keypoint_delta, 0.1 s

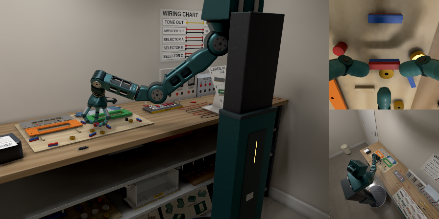R -329 462 1235, -14 98 -11, 16 -9 -98, 38, tips 0 -31 137, 27 15 137, -17 10 132. Base. Camera 503, 1 29 96, 100 -2 0

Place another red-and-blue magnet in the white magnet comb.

R493464485501499481514502515t500508496i491495495m499500500 B500500500
